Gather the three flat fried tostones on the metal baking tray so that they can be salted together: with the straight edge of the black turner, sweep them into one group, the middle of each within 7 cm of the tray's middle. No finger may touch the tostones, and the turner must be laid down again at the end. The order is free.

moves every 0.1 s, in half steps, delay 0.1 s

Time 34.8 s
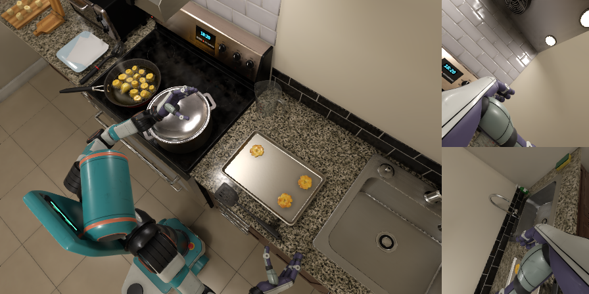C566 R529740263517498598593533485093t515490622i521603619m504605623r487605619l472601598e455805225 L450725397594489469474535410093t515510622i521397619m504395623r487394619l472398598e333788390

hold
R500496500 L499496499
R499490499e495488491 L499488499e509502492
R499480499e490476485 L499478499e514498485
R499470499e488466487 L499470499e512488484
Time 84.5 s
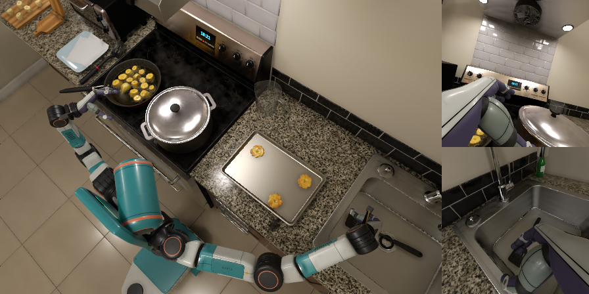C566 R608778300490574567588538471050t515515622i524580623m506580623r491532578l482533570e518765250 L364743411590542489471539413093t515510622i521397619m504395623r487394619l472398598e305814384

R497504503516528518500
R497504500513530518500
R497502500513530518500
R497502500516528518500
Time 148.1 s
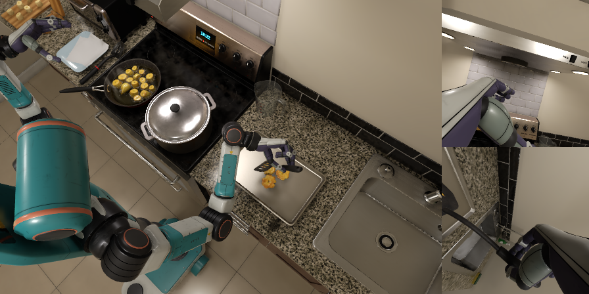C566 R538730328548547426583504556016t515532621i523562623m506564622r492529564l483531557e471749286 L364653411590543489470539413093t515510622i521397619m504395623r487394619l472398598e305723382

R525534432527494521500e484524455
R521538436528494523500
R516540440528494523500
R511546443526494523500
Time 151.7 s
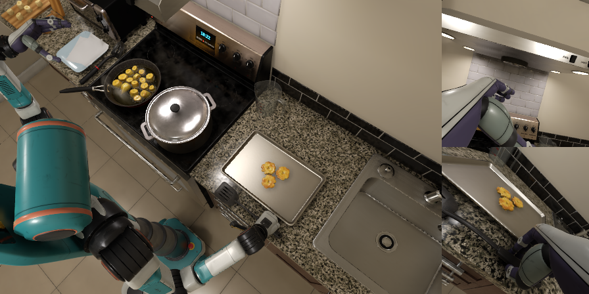C566 R519796295502600497566501575016t516532622i524562623m506564622r492529564l483531557e434762237 L364653411590543489471539413093t515510622i521397619m504395623r487394619l472398598e305723382

hold
hold
R500500500t503518494i498488497m500494498
R500502500t501506498i499496499m500498499r500500499
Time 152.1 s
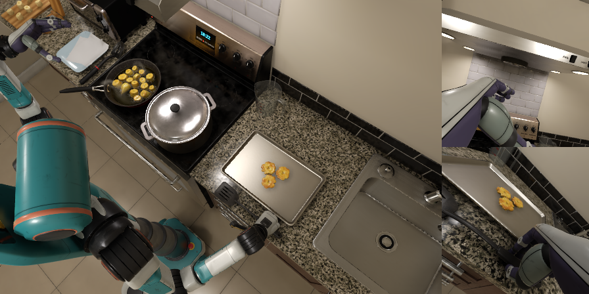C566 R519796295502600497566501575016t516532622i524562623m506564622r492529564l483531557e434762237 L364653411590543489471539413093t515510622i521397619m504395623r487394619l472398598e305723382

Rt500499500i500500499m500501500r500500501l501500500
R499496499i500501500r499500500l499500500
R499478499m500501500r500500499l499500500
R497456497t500500499i500501500m500501500r500500499l500500501 L497498497
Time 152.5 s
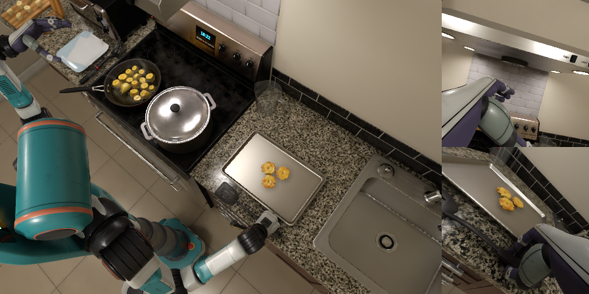C566 R519794295502600497566501576020t515530622i525564623m506565622r492529565l482531556e435762237 L364653411590543489471539413093t515510622i521397619m504395623r487394619l472398598e304723381

R499436501500500494500t500497500i500503500m500503500l501500500
R499422501503500489500t500492500i500507500m500507500r500500503l501500504
R496418498508500479500t500490500i500510500m500510500l500500504e486498494
R493422498510500472500t500490500i499511500m500511500r499501509l500500509
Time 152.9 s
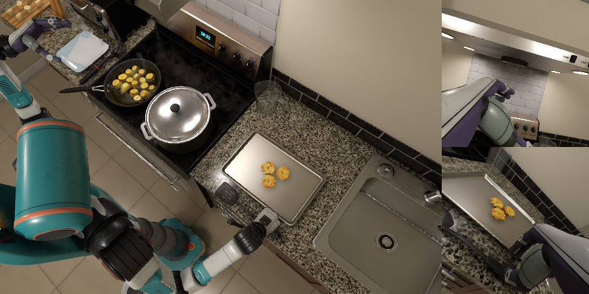C566 R519778295511599500565492575034t515523622i525571623m506573622r492529567l483531559e435761235 L365653411590543489470539413093t515510622i521397619m504395623r487394619l472398598e305723382

R496440498508500476500t500490500i499511500m500511500e482494476
R497462500507500483500t500489500i500511500m500511500r500501504l500501507e497488463
R499482501t500489500i500511500m500511500r500501503l500501506e500492473
Rt500489500i500511499m500511500r500501503l500501505
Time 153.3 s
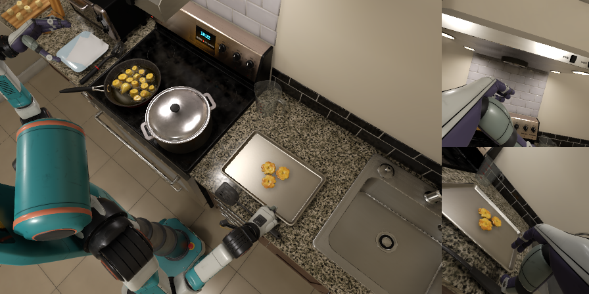C566 R518769295524597505564480574061t515510622i524586623m506587623r492530575l482531568e433760230 L364653411590543489470539413093t515510622i521397619m504395623r487394619l472398598e305723382

R500498500m500507500l500501502
Rm500503500r500501501l500501502
Ri500501500
Rm500499500
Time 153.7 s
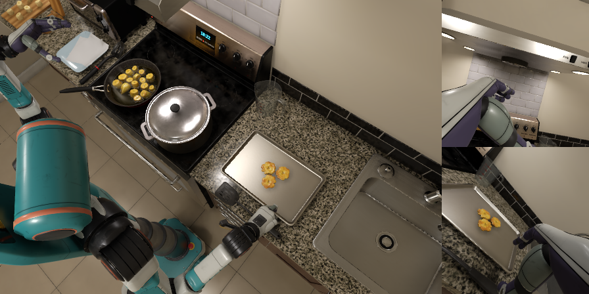C566 R518768295524597505564480574075t515503622i524592622m506593623r492531578l482532570e433760230 L364653411590543489470539413093t515510622i521397619m504395623r487394619l472398598e305723382

hold
hold
hold
hold
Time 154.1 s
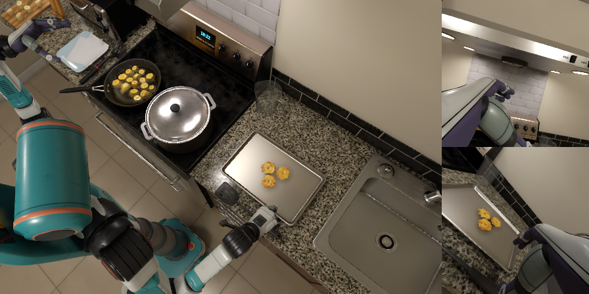C566 R518768295524597505564480575075t515503622i524592622m506593623r492532578l482532571e433760230 L364653411590543489471539413093t515510622i521397619m504395623r487394619l472398598e305723382

hold
hold
hold
hold
